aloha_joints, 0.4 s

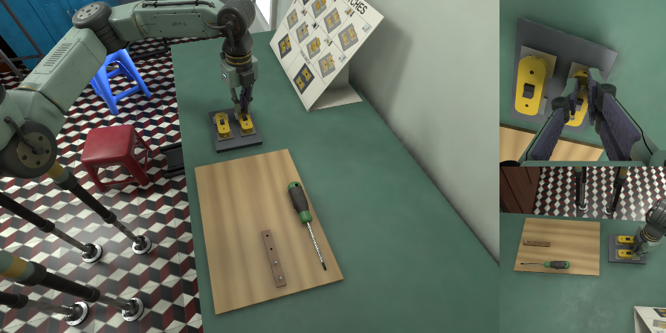R joints -76 97 80 100 -99 -98 40, 681 216 55, 0 -1 -100, 90 43 -1, 11. Torso joints 547. Camera 651 -358 552, 5 58 -81, 99 -11 -2
[-1.331, 1.692, 1.402, 1.749, -1.731, -1.712, 0.691, 0.10, 0.547]

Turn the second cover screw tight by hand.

[-1.340, 1.714, 1.422, 1.762, -1.752, -1.691, 0.116, 0.00, 0.546]
